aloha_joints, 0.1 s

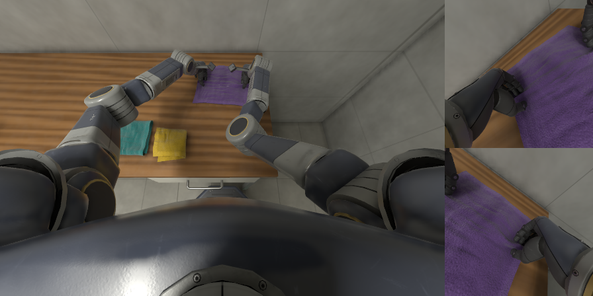R joints -31 55 66 47 -35 -45 -16, 686 -110 817, 2 9 -100, 100 -2 2, 18, tips 15 28 125, 21 59 126, 4 62 125, -12 62 122, -28 62 109. L joints 13 64 -83 37 59 -36 24, 704 96 817, 0 -9 -100, -99 16 -2, 22, tips 15 -27 124, 21 -64 125, 4 -63 125, -12 -62 122, -28 -63 109. Torso joints 611. Base. Head 0 69. Camera 88 1 1446, 36 0 -93, 0 -100 0
[0.222, 1.119, -1.442, 0.638, 1.025, -0.626, 0.411, 0.23, 0.015, -0.027, 0.124, 0.021, -0.064, 0.125, 0.004, -0.063, 0.125, -0.012, -0.062, 0.122, -0.028, -0.063, 0.109, -0.549, 0.960, 1.160, 0.822, -0.605, -0.784, -0.271, 0.19, 0.015, 0.028, 0.125, 0.021, 0.059, 0.126, 0.004, 0.062, 0.125, -0.012, 0.062, 0.122, -0.028, 0.062, 0.109, 0.611, 0.000, 0.000, 0.000, -0.001, 1.201]

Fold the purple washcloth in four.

[0.216, 1.115, -1.441, 0.626, 1.030, -0.623, 0.403, 0.14, 0.015, -0.032, 0.124, 0.021, -0.058, 0.125, 0.004, -0.059, 0.125, -0.012, -0.057, 0.122, -0.028, -0.058, 0.109, -0.544, 0.958, 1.161, 0.811, -0.607, -0.778, -0.269, 0.07, 0.015, 0.035, 0.125, 0.021, 0.053, 0.126, 0.004, 0.057, 0.125, -0.012, 0.056, 0.122, -0.028, 0.058, 0.109, 0.611, 0.000, 0.000, 0.000, 0.000, 1.199]
